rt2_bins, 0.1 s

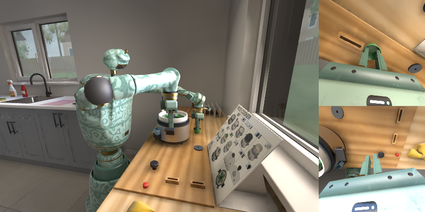R 509 -226 214, 1 0 -100, 26 -97 0, 9. L 634 143 53, 0 0 -100, 29 -96 0, 20. Base. Camera 615 -840 457, -24 94 -24, 97 24 -3

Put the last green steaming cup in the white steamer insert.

0 128 128 128 128 128 128 233 128 128 146 128 128 126 200 128 128 128
